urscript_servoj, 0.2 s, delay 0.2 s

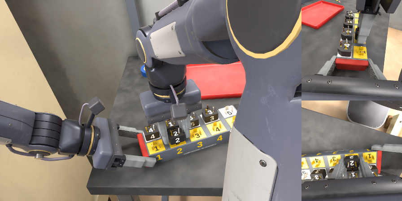R joints -43 20 -22 108 -12 62 8, 388 -104 60, 0 0 -100, -35 94 1, 37. L joints -13 24 3 132 98 25 30, 381 -30 25, 29 -77 -57, -94 -35 0, 75. Torso joints 415. Camera 1 -165 489, 75 19 -63, 11 -98 -17
servoj([-0.7423, 0.3539, -0.3795, 1.8763, -0.2170, 1.0766, 0.1355]) # right
rq_move(169) # right
servoj([-0.2323, 0.4247, 0.0462, 2.2981, 1.7018, 0.4328, 0.5294]) # left
rq_move(81) # left
set_torso([0.415])

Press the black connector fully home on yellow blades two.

servoj([-0.7529, 0.3346, -0.3761, 1.8484, -0.2190, 1.1242, 0.1395]) # right
servoj([-0.2328, 0.4353, 0.0440, 2.2979, 1.7141, 0.4284, 0.5157]) # left
rq_move(105) # left
